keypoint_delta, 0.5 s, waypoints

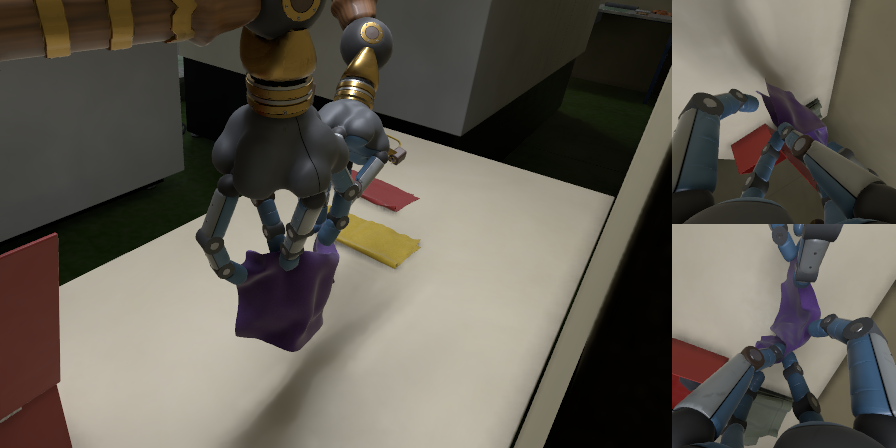R -29 327 495, 5 99 15, 59 9 -80, 0, tips 0 -10 181, 58 0 179, 1 7 183, -58 0 179. L 20 370 642, -15 74 -65, 97 -1 -23, 0, tips 0 2 180, 60 0 179, -4 -14 183, -60 0 179. Base. Camera 598, 5 50 86, 100 -9 0

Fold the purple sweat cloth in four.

R496543511508499505514498510t500527482i500500500m500460473r500500500 L526506491491527538485527548t500475484i500500500m504539472r500500500 B500500500
